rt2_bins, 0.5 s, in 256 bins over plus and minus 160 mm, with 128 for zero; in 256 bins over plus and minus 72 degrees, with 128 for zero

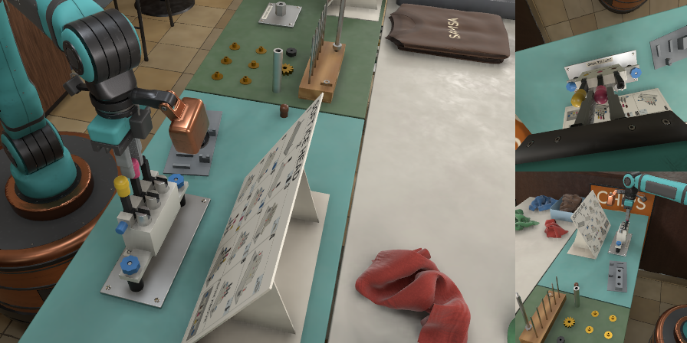R 646 -283 1011, 0 0 -100, -10 99 0, 22. Camera 1051 -754 1572, -25 67 -70, 93 36 0

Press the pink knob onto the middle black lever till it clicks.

0 128 128 121 128 128 128 255
